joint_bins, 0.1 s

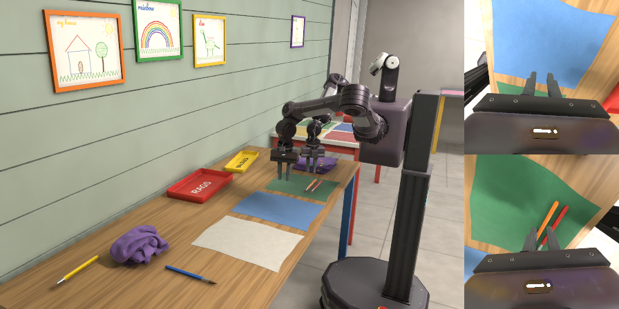R joints 118 -10 -107 99 -64 24 77, 338 123 856, 0 0 -100, -84 -55 0, 20. L joints 3 123 -7 122 -68 26 44, 359 411 911, 0 0 -100, 98 18 0, 22. Torso joints 611. Base. Camera -212 1789 1486, 49 -82 -31, -86 -51 0

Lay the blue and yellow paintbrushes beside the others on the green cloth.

131 130 127 130 130 130 115 46 128 128 128 128 128 128 128 51 128 128 128 128
